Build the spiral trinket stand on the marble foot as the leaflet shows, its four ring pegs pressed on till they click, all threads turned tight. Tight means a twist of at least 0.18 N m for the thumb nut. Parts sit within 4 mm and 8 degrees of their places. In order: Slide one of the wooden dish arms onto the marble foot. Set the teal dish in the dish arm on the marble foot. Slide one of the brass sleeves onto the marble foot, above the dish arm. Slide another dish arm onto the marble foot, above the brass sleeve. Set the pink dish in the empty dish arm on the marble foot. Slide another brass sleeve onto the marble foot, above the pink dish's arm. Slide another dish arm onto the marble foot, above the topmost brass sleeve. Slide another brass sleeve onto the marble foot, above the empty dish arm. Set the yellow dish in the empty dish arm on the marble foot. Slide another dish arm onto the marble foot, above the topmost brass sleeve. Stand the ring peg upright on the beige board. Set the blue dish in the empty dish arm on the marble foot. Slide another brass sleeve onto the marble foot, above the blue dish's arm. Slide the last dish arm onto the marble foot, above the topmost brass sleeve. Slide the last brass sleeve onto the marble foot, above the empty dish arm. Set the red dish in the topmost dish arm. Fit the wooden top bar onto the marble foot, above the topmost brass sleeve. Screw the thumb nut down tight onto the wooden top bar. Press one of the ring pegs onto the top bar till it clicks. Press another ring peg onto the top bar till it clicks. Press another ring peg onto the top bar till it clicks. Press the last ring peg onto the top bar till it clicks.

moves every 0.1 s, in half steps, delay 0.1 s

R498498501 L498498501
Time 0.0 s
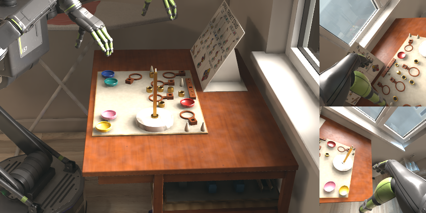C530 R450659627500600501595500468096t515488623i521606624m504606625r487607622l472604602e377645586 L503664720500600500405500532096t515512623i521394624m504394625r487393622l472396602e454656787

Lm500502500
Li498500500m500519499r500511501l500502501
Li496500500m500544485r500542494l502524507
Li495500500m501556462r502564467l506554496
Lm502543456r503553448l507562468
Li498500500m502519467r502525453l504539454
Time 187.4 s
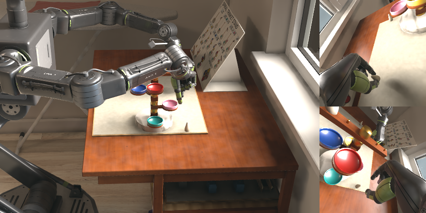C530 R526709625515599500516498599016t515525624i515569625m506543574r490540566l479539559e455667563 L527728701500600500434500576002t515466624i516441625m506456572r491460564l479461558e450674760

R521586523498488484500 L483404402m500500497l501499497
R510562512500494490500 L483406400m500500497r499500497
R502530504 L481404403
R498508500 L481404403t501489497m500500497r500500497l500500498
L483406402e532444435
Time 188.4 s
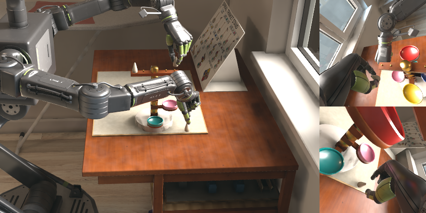C530 R531727629525597500508498600016t515525624i515569625m506543574r490540566l479539559e456676566 L520680650500600500435500576002t515466624i516441625m506456564r491459557l479460552e465649728

L493494466500500498500
L496498490
Lr500498499l500499499
hold
hold
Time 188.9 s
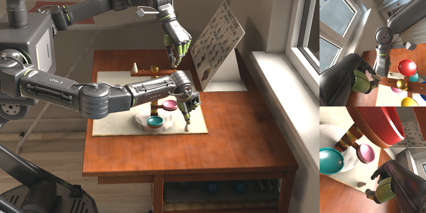C530 R531727629525597500508498600016t515525624i515569625m506543574r490540566l479539559e456676566 L519679644500600500434500575003t515466624i516441625m506455563r490458556l478458551e465649725

hold
L498498502
hold
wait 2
L498504502498500502500t503482494i503517494m500500501l500501501
L500508504t504475490i504523490
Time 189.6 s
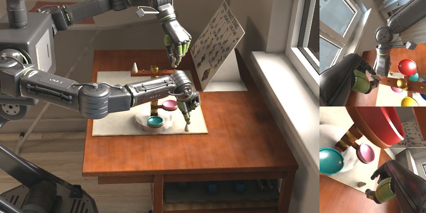C530 R531727629525597500508498600016t515525624i515569625m506543574r490540566l479539559e456676566 L519679644500600500434500576003t515466624i517441625m506455563r490457556l478458551e465649726

L500510504498500502500i504524490
L498512502t503475490i503524489e500502502
L496514500m500500499l500499500
L498512500
L498516500
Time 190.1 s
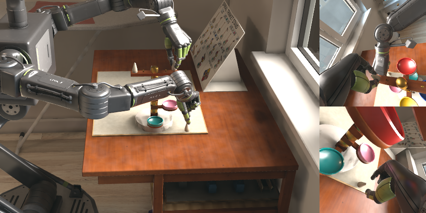C530 R531726629525597500508498600016t515525624i515569625m506543574r490540566l479539559e456676566 L519682644499600498434501575001t514464624i519442625m506455563r490457556l478458551e465650727

L498520500
L498526502
L498530502t507476490i501524489
hold
hold
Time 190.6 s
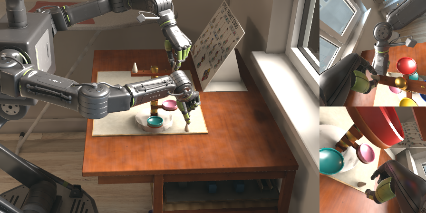C530 R531726629525597500508498600016t515525624i515569625m506543574r490540566l479539559e457676566 L519684644500600498435501576001t512464624i518442625m506455562r490457556l478458551e466651727

Lt510476490
L498518502
R498502500 L498516502t508481493i501519492
R498516502 L498504502t503494498i500506498
R496530502498500500500 L498488504t500501500i500499500
R496536502 L496460508t500503500i501497500
R496534502t500504500i500496500 L495436518t500505500i501495500
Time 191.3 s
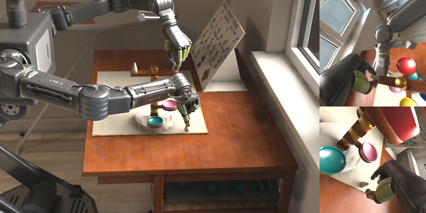C530 R531731629525597499508499600016t515525624i515569625m506543574r490540566l479539559e456679567 L519682644499600499435500576003t512465624i518440626m506455562r490457556l478458551e465650726

R496520502 L486452548500502498500t501509501i499491500m500501505r500502503l501502503
Ri500496500 L480486581500504500500t502508500i498493500m500502507r500502506l500501503e476502569
Rt500503500i500495500 L479518609500506500500t502505500m500501508r500501504l500501504e469520591
R498498502t500503500 L478534621500508500500t502502500i498499500m500500506r500501503e459534601
Rt500503500i500495500 L476546625500512500500m500500505r500500502l501502504
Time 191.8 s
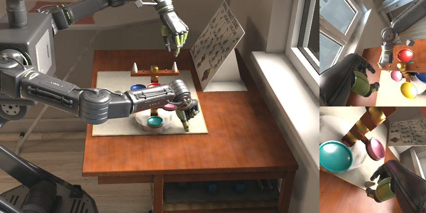C530 R531735630525597499508499600009t515530624i515564625m506543574r490540566l479539559e456680567 L515677663500600499437501578015t514474624i516432625m506457570r490459561l478459555e458652745

Rt500503500i500495500 L474550623500516502500m500500502
Rt500503500i501495500 L474552621502518502500m500500502r500500502l501501503
R498492496t500503500i501495500 L476554619502520500500r500500502
R490468486i500497499e496478484 L476558615500524500500r500500502e440538562
R479438471t501507498i501493497m500500498r500500498l500501498e487464462 L476562615500528500500r500500502l500500501e440532554
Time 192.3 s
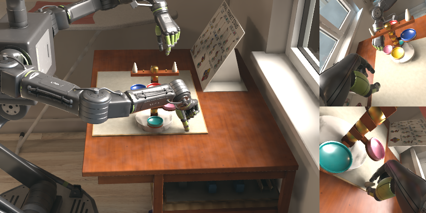C530 R530734629525597499508499600004t515532624i516559626m506543574r490540566l479539559e456678565 L509692696500600499450500587016t515475624i515431625m506457574r490459564l479461559e442664767

R462420441t501511496i501489495m500500497r500500497l501500497e468458433 L476564613502530500500
R447418416i502490496e453460415 L477566611502534500500
R441414406t501511497i502489497m500500497r500500497l501501497e443462414 L477568609502538500500
R437414410m500500497r500500497l501501497e442466424 L477572609502540500500
R438402424m500500497e442462436 L479572607502542498500r500501501
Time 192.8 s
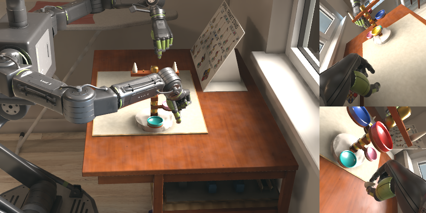C530 R517711609526597499508499600002t515533624i516558625m507544570r490540562l479540555e443668545 L502712730499600500482500598016t515475624i515431625m506457574r490459565l478461560e431672775

R440398444m500500497r500500497l500500498e448460452 L481572599502542498500
R460406501e486458490 L486564572502532498500
R484418561m500500497r500501497l500500498e521458527 L491552542502520500500
R503428604e546458557 L497530518502510500500
R510436618m500500497r500501498l500501498e552458572
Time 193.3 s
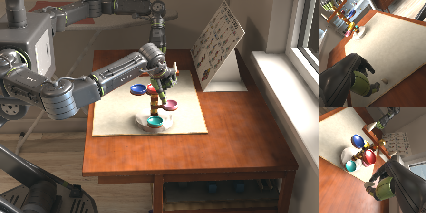C530 R509690611525597499507499600003t515533624i516557626m507544566r490540559l479540553e442657544 L499727746500600500506500600016t515475624i515431625m506457574r490460566l478461560e431676775

R510440622e551456582
R506446616e545460585
R497466596m500501498r500501499l500501499e532472567
R492488568e519486543
R493498532e511498522
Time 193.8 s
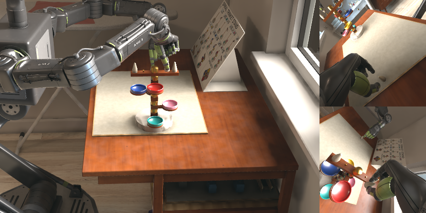C530 R510678641524597498507500600003t515533624i516557626m507544563r490542557l478541551e452648563 L499728747500600501507499600016t515475624i515431625m506457574r490460566l478461560e431676775

R496500508t502511496r499501499e502500506
hold
hold
hold
L498498500
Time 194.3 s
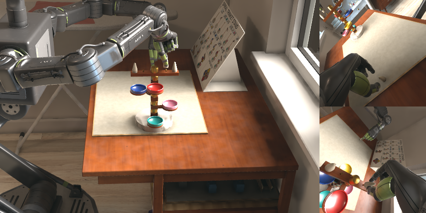C530 R510678643525597499508500600003t516533624i516558626m507545562r489542556l478542550e452648564 L499728747500600501507499600016t515475624i515431625m506457574r490460566l478461560e431676775

R498500498502498502500t502517494i503483493m500500501l500500501
R500504498506498504500t503524491i504477489
R502510498506500504500i504476489
R500512496t503525491
R498512498502500500500m500500499l501500500
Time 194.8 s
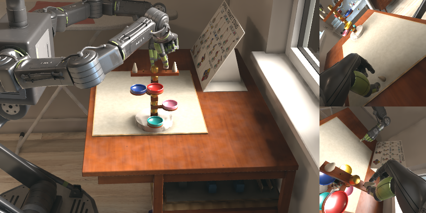C530 R510680644522597502507497600002t516534624i516557625m507545563r489543556l478542551e452650563 L499728747500600501507499600016t515475624i515431625m506457574r490460566l478461560e431676775

R496512498
R496514498
R498518498
R500524498
R500528498
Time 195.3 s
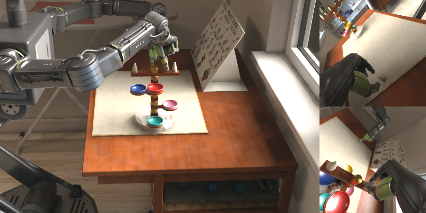C530 R510681644523597503507495600002t514534624i516557625m507545562r489543556l478542551e452652562 L499728747500600501507499600016t515475624i515431625m506457574r490460566l478461560e431676775

R498528498
hold
R500526498
hold
hold
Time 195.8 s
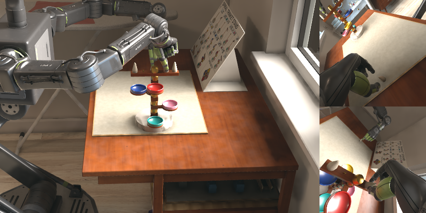C530 R510683644524597503507495600002t513534624i516557625m507545562r489543556l478542551e453652562 L499728747500600501507499600016t515475624i515431625m506457574r490460566l478461560e431676775

R500506498t502512496i502487495 L496514498
R500490496t501500500i500499500 L492530496
R500464496498502502500t500498500i500502500 L492538496
R498440490500506502500t500496500i500504500e494462510 L492532496t500496500i500505500
R493438474500518506500t500491500i499511500m500500502r500499502l500499501 L494518498
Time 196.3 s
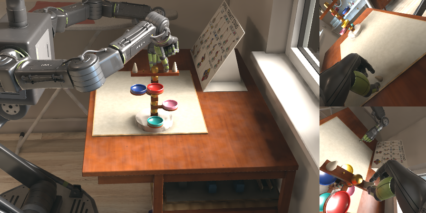C530 R511678643522598502508496600003t514533624i516558625m507545562r489543556l478542551e452648563 L498734746499600501507499600016t515475624i515432625m506457574r490460566l478461560e430678775

R491454456502530512500t501493500i499510500m500497504r501497503l500500503 Lt500496500i500505500
R490484432505546518500m500499507r500498506l500499503 L498498498t500496500i500506500
R491510414507558524500t501496501i500504500m500500504r500499504l501498506 Li500505500
R491522406511564526500t501488501i500511500m499500506r500500503 Lt500497500i501506500
R489524406513566524500m499500505r500500502l500500503e450500436 Lt500496500i501506500
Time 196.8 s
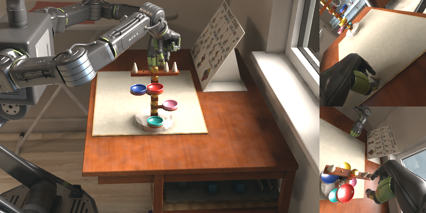C530 R508673627507600500546497589017t514524624i515570625m507544568r490540561l478540556e443645551 L497736746500600501507499600006t515469624i515440626m506456574r490460566l478461560e430678775

R485524404515566524500i500508500m500500505r500500502l500500502e444502436 Lt500499500i500502499
R485522404519566521500m500501503r500500502e442508438 L498494498t501495499i501506498m500500499r500499499l501500499
R485524404521566517500r500500502 L498472488t501491497i501509496m500500497r500500497l501500497
R487522410520560513500r500500502l501500501 L497444470t501488496i502511496
R488518428516546509500r500500502 L494432436m500500497r500500497
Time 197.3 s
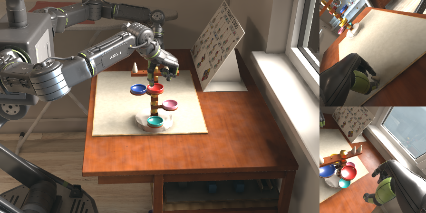C530 R505680603492598517589499546032t515514625i515579626m506544574r490540564l478539559e427648534 L497733745500600501507499600004t515468624i516443625m506456572r490460565l479461558e430677775

R491510452512532508500 L493434404t501488497i502511497m500500497r500500497l501500497
R495504476506516504500 L493438390m500500497r500500497
L493438388m500500497r500500497e528480485
L491440388t502489497m500500497r500500497l500500498
L489440388
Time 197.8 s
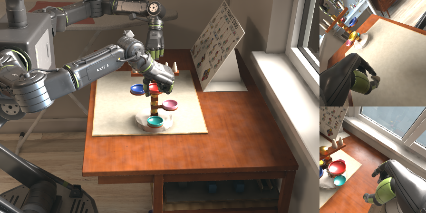C530 R504682595492596526596500528033t515514625i515579626m506544574r490540566l479539560e423650531 L496716719500600501507499600003t514467624i516443626m507456568r491460560l480461554e435673772

L491440388m500500497r500499497l500499498
L491440388
L493440388m500500497e551470454
Re498494500 L491440388m500499498r499499499l500499499
L491438388
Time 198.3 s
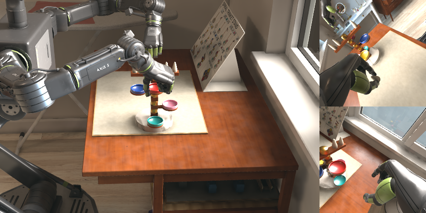C530 R504682595492596526596500528033t515514625i515579626m506544574r490540566l479539560e423650531 L494700689500600501507499600003t515467624i516443626m507456564r491459557l479460552e449666761

L491438388
L491442390t503489497r500498499l500499499
L493440390
L491444390
L491452394
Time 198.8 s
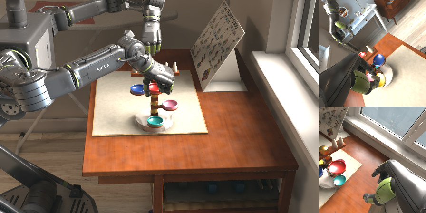C530 R504682594492596526596500528033t515514625i515579626m506544574r490540566l479539560e423650531 L493684658500600501507499600004t515467624i516443626m507455563r490457556l478458551e462656740

L491470414e522470431
L494490440
L497498472
L498500494
hold
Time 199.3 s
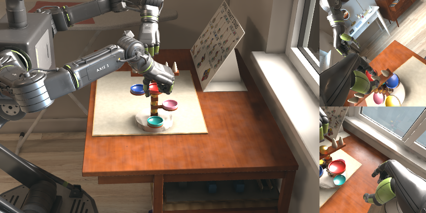C530 R504682594492596526596500528033t515514625i515579626m506544574r490540566l479539560e423650531 L492680641500600501507499600004t516467624i516443626m507455563r490457556l478458551e465652729

hold
hold
hold
hold
hold
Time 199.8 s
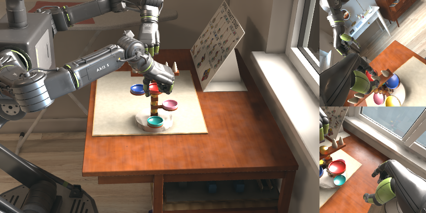C530 R504682594492596526596500528033t515514625i515579626m506544574r490540566l479539560e423650531 L491680641500600501507499600004t516467624i516443626m507455563r490457556l478458551e465652729

hold
L498500502498500498500t503482494i503517493l500500501
L498504502t504475490i504524489
R498496504 L498510502
L498512502t504474489i504525488
L498512502t504475490i504525488
R498498502 L498514502l500500499
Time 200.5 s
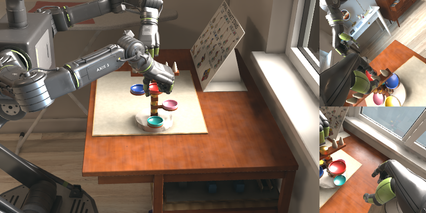C530 R504682595492596526596500528033t515514625i515579626m506544574r490540566l479539560e423649531 L491682641501600500507500600002t516466624i516443626m507455563r490457556l478458551e465654730

L498518502
L500524502
L500526502
L498526502
L498524502
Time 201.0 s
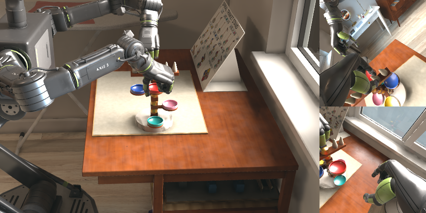C530 R503682595492596526596500528033t515514625i515579626m506544574r490540566l479539560e423650531 L492684641502600499507501600003t516467624i516443625m507455563r490457556l478458551e465655731

Lt502475490
hold
hold
L498510504t501487496i502513495
L498492504502500502500t501500500i500500501
L498464506502496502500t500502500i500498500
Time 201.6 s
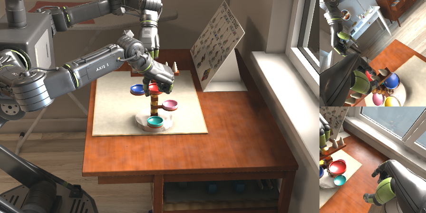C530 R504682595492596526596500528033t515514625i515579626m506544574r490540566l479539560e423650531 L491683641501600499507501600003t515467624i516443626m507455563r490457556l478458551e465655730

L500438516500490502500t500504500i500497500
L501446542498474506500t500510500i500489499m500500502r500501502l500501501e483468529
L508474568498454510500t500502500i499495499m500499504r500500503e470480563
L513502594498436512500t500511500i499486499m500502507r500501504l501502505e459494587
L517516608496426514500t500512500i499486500m500501504r500502507l501501504e447508600
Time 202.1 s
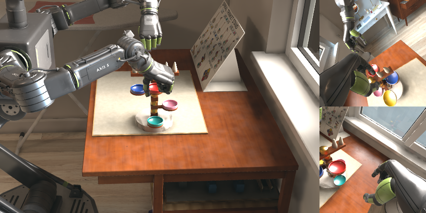C530 R503682594492596526596500528033t515514625i515579626m506544574r490540566l479539560e423649531 L493674651496600499481500598013t515473624i516435625m507455566r490458558l478459551e459650742

L517522612493424516500m500503505l501501506e439512598
L515524612491422516500m500500505e433516592
L513522610488422514500r500500502l501501504e429516584
L511522606488428510500r500500502l500500502e430520572
L509516584490444506500e444516552
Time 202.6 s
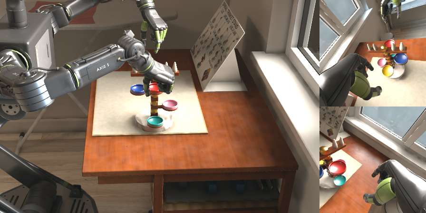C530 R504682595492596526596500528033t515514625i515579626m506544574r490540566l479539560e423649531 L497681680488598483421501562032t515485624i515421625m507457574r490460565l479461559e441654766

L506512556494460506500
L503504526498478504500
L500500508
hold
hold
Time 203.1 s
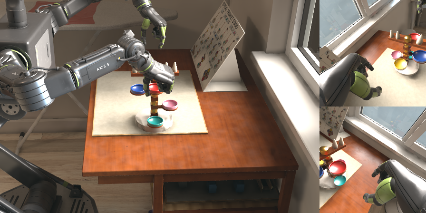C530 R504682595492596526596500528033t515514625i515579626m506544574r490540566l479539560e423650531 L499683690489597477408500540032t515486624i515421625m507456574r490460566l478461559e436655770

hold
hold
hold
hold
hold
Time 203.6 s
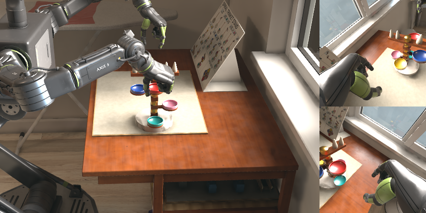C530 R504682595492596526596500528033t515514625i515579626m506544574r490540566l479539560e423649531 L498683690489597477408500540032t515486624i515421625m507456574r490460566l478461559e436655770

hold
hold
hold
hold
hold
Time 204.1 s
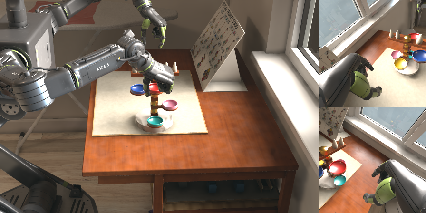C530 R504682595492596526596500528033t515514625i515579626m506544574r490540566l479539560e423649531 L498683690489597477408500540032t515486624i515421625m507456574r490460566l478461559e436655770

done
